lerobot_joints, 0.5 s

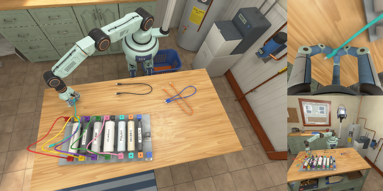R joints 56 74 31 15 71 3, 419 -572 24, 14 8 -99, 45 -89 -1, 10, tips 0 -16 132, 9 8 131, -6 9 130. Torso joints 304. Base. Camera 884 -197 937, -42 12 -90, 19 98 4
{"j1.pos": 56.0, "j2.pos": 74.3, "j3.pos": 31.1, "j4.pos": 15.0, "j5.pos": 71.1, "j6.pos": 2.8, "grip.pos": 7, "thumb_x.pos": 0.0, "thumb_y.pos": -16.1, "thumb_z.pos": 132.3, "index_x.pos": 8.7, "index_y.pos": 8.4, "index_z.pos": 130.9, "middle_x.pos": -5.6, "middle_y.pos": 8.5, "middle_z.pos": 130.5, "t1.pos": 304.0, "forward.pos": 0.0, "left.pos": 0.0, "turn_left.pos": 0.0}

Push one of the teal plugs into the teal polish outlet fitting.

{"j1.pos": 56.1, "j2.pos": 73.2, "j3.pos": 31.2, "j4.pos": 14.9, "j5.pos": 72.1, "j6.pos": 3.0, "grip.pos": 0, "thumb_x.pos": 0.0, "thumb_y.pos": -5.5, "thumb_z.pos": 126.2, "index_x.pos": 0.5, "index_y.pos": 0.3, "index_z.pos": 123.7, "middle_x.pos": 0.6, "middle_y.pos": 0.3, "middle_z.pos": 123.9, "t1.pos": 304.0, "forward.pos": 0.0, "left.pos": 0.0, "turn_left.pos": 0.0}
